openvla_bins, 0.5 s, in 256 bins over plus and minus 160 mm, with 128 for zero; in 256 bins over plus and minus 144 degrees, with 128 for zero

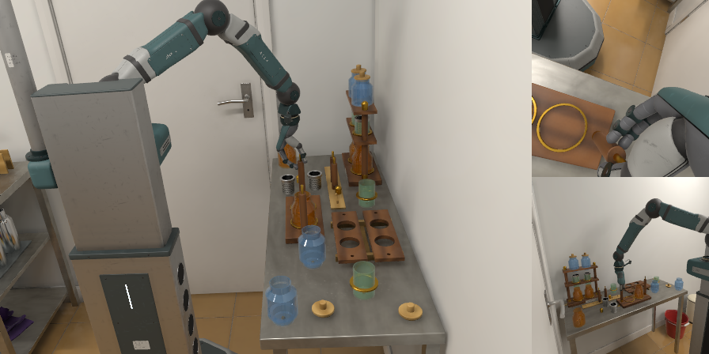R 114 -49 1666, 60 79 9, -67 44 60, 24, tips 15 28 124, 24 64 125, 6 70 126. Base. Camera 847, -9 -90 -43

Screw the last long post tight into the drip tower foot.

130 127 129 133 176 151 24 128 130 127 128 127 128 128 126 126 128 128 128
